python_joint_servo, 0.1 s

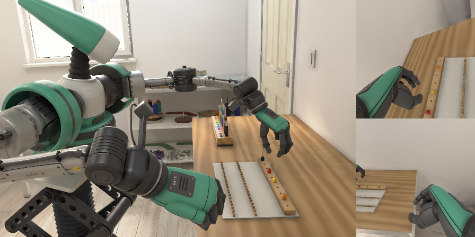R joints -32 87 51 98 117 -57 14, 512 -388 210, 2 60 -80, 100 -3 -1, 13, tips 15 27 124, 15 67 126, 6 44 74, -10 41 66, -21 39 60. L joints 101 33 -89 80 73 -58 20, 661 91 129, 5 9 -99, -87 50 0, 23, tips 16 -28 124, 24 -65 125, 6 -66 125, -10 -41 66, -22 -39 59. Torso joints 200. Base. Camera 603 -880 522, -24 93 -28, 97 24 -5
right.servo_j([-0.564, 1.515, 0.899, 1.707, 2.050, -0.995, 0.237])
right.gripper.move(0.013)
right.move_thumb(0.015, 0.027, 0.124)
right.move_index(0.015, 0.067, 0.126)
right.move_middle(0.006, 0.044, 0.074)
right.move_ring(-0.010, 0.041, 0.066)
right.move_little(-0.021, 0.039, 0.060)
left.servo_j([1.762, 0.581, -1.558, 1.396, 1.273, -1.008, 0.343])
left.gripper.move(0.023)
left.move_thumb(0.016, -0.028, 0.124)
left.move_index(0.024, -0.065, 0.125)
left.move_middle(0.006, -0.066, 0.125)
left.move_ring(-0.010, -0.041, 0.066)
left.move_little(-0.022, -0.039, 0.059)
torso.move(0.200)
base.move(0.000, 0.000, 0.000)

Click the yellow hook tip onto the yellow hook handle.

right.move_index(0.015, 0.066, 0.125)
left.servo_j([1.699, 0.600, -1.522, 1.367, 1.350, -0.927, 0.243])
left.gripper.move(0.020)
left.move_thumb(0.016, -0.030, 0.124)
left.move_middle(0.006, -0.065, 0.125)
left.move_ring(-0.010, -0.040, 0.066)
left.move_little(-0.020, -0.039, 0.060)
